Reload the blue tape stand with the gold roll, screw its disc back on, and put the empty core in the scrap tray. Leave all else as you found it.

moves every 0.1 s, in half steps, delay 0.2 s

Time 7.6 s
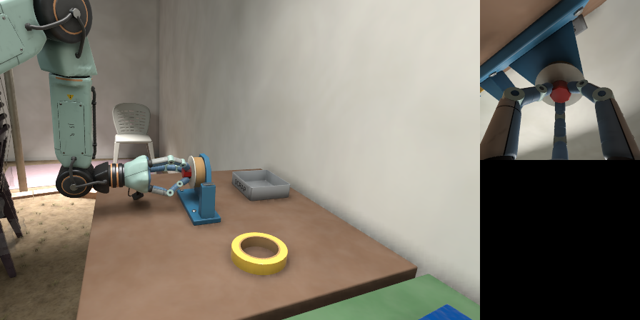C515 R468559427592500539481413545025t500479645i519510646m484510645e415473382

hold
Ri461476466m538483469
hold
R500500500500500500500
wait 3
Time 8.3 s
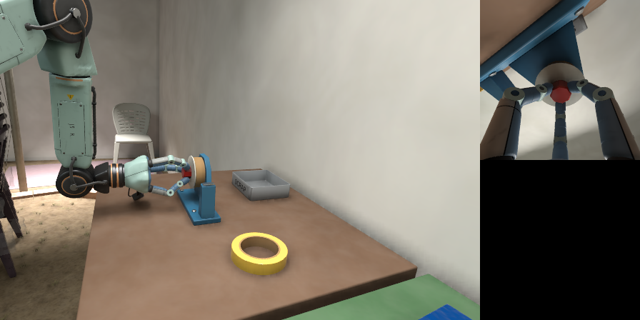C515 R468558427592500539481413545025t500480645i520510646m485510645e416473382

R498502502504500503500t500522488i469482479m528486481
R495502503509500504500t500507497i490494496m509496496
R497502504517500507500t500499500i501500500m499500500
R497502504528500512500t500497500i503501500m498502500
R497502504556500524500t500496500i504502500m497502500
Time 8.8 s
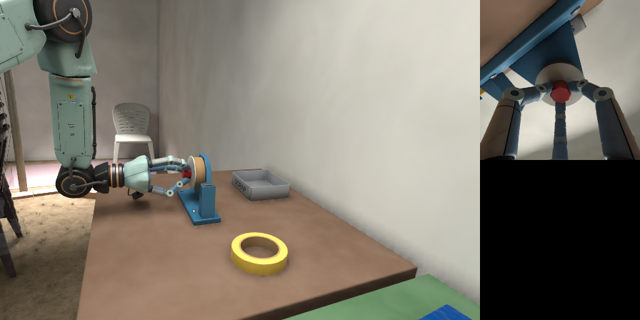C515 R468559427592500539483410541026t500479645i520510646m483510646e416473382

R499502504586500538500
R500500500600500543500m499500499
R500500498601500543500t500501500
R500500500601500543500
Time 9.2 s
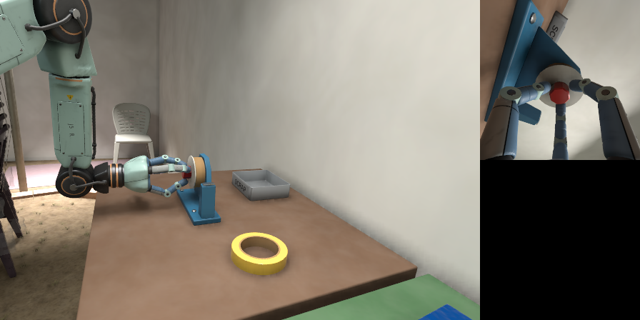C515 R467559427592500539503400493035t500474645i524512647m480513646e415474382

R500500500601500543500
R500500500600502543500
R500500500603502543500
R500500500603500543500
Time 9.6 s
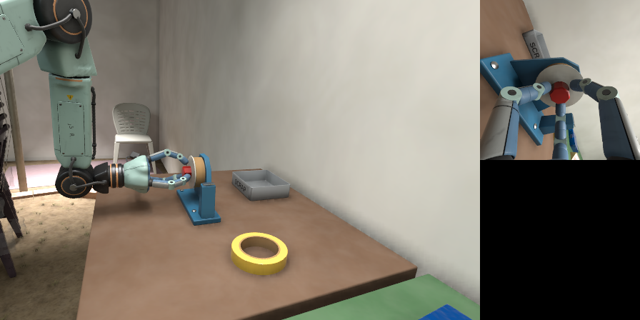C515 R467559427592500539531439428035t500476645i524512647m480513645e415474382

R500500500601500543500
R502500500601500543500t500499500i501501500m498501501
R500500500600500541500t500497501m497501501
R500500500600500541500m497501501
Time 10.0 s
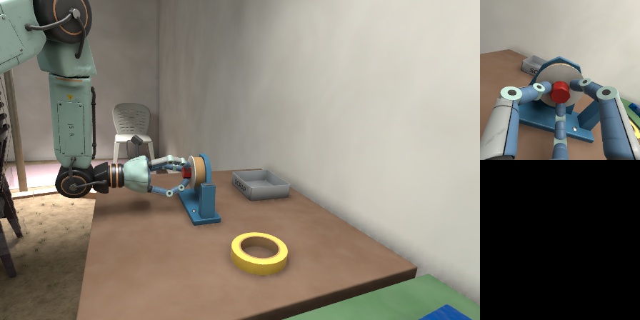C515 R467559427592500539538519410035t500476645i524512647m479513645e415474382

R500500500603500543500i500501500
R500500500603500543500t500498500
R500500500594500539500m499500500
R500500502558500526500t500499500m499500500
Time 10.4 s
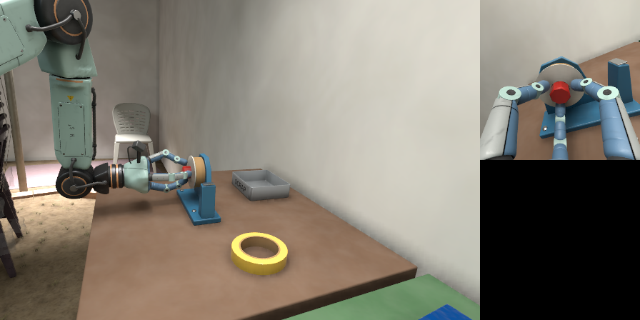C515 R467559427592499539521585452039t500473646i525513647m477514646e416474382

hold
R500500500
R500500500500500500500
hold
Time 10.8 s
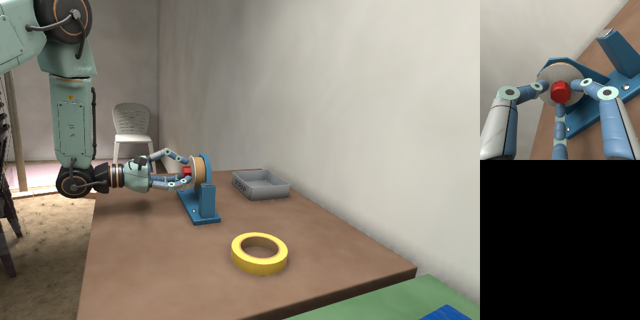C515 R467559427592500539506599485041t500472646i525514647m476514646e415474382

Rt500505500i495498500m504498500
R500500500496500497500t500509500
R500500498493500496500t500504500m504498500
R500500498493500496500t500504500i495497500m504497500
R500502500491500496500t500499500m504497500
R500502500485500495500t500501500i499499500m501499500
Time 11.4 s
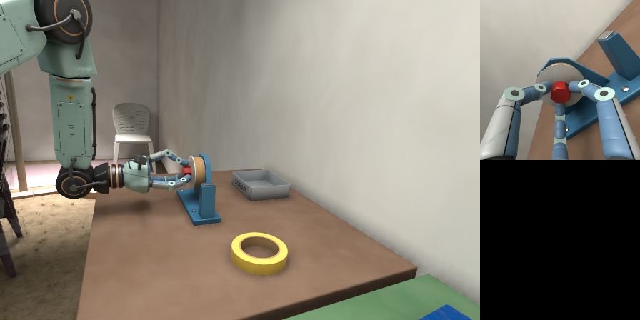C515 R467559427592500539508598482031t500477647i521512647m479512646e415474382

R500500500474500489500t500510496i489493494m511494495
R500500500444500476500t500520491i478488487m521489488
R500500500415500465500i479487487m521489487
R500500500400500457500m521490488
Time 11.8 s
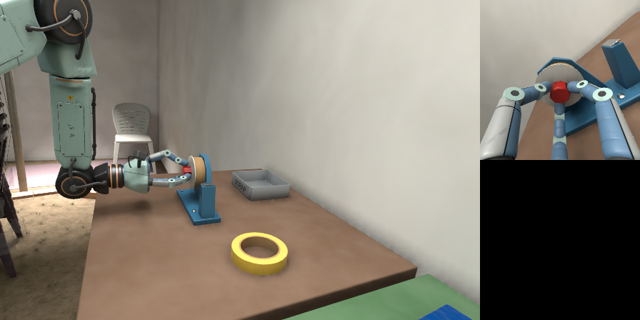C515 R467559427592500539515593465028t500477647i519511646m481510646e415474382

R498502500400500457500t500519490i477486486m523488486
R498500500399500457500t500521489i475485484m526487484
R498500500399500457500t500522488i473484482m527486483
R498500498399500457500
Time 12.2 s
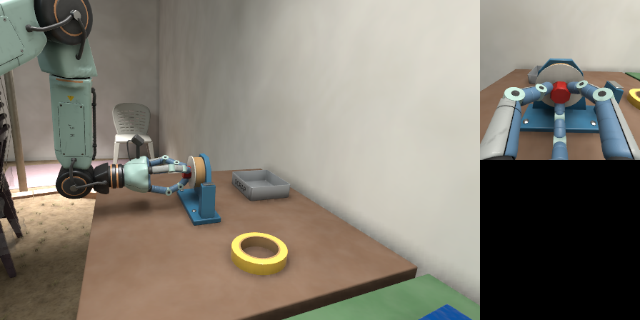C515 R467559427592500539536537415026t500479646i518511646m482510646e415474382

R498500498400500459500
R498500498400500457500
R498500498400500457500
R498500498399500457500
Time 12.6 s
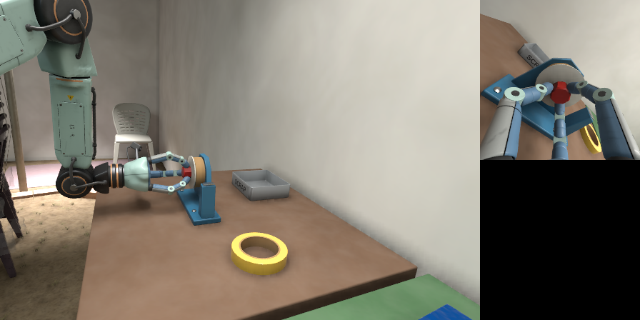C515 R467559427592500539535457417026t500479646i518511646m482510646e415474382

R496498499398500459500
R496498499398500459500
R496500497400498457500
R495500497400498457500
